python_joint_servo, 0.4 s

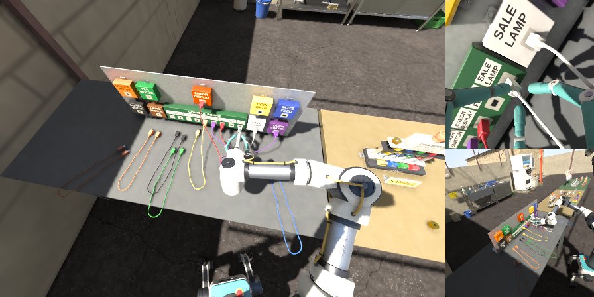R joints 139 35 -109 113 -142 89 102, 810 -173 69, 88 -33 -35, -33 12 -94, 28, tips 0 -20 199, 17 10 200, -18 10 199. Torso joints 86. Base. Camera 399 -17 752, 45 -8 -89, -18 -98 0
arm.servo_j([2.420, 0.604, -1.908, 1.974, -2.483, 1.559, 1.781])
arm.gripper.move(0.028)
arm.move_thumb(0.000, -0.020, 0.199)
arm.move_index(0.017, 0.010, 0.200)
arm.move_middle(-0.018, 0.010, 0.199)
torso.move(0.086)
base.move(0.000, 0.000, 0.000)

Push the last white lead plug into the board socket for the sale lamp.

arm.servo_j([2.387, 0.563, -1.979, 2.041, -2.695, 1.664, 1.902])
arm.gripper.move(0.012)
arm.move_thumb(0.000, -0.012, 0.199)
arm.move_index(0.010, 0.006, 0.200)
arm.move_middle(-0.011, 0.006, 0.199)
